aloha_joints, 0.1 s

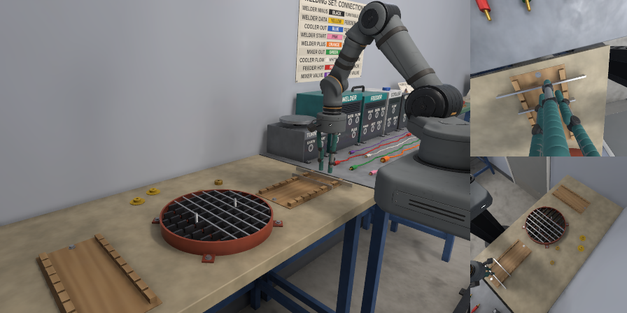R joints 53 -46 32 120 -8 32 46, 472 -163 56, 0 0 -100, -87 -50 0, 28. Torso joints 792. Base. Camera -124 810 440, 72 -63 -30, -66 -75 -1
[0.924, -0.808, 0.565, 2.102, -0.144, 0.555, 0.797, 0.22, 0.792, 0.000, 0.000, 0.000]

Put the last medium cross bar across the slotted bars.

[0.926, -0.810, 0.590, 2.102, -0.137, 0.525, 0.806, 0.22, 0.792, 0.000, 0.000, 0.000]
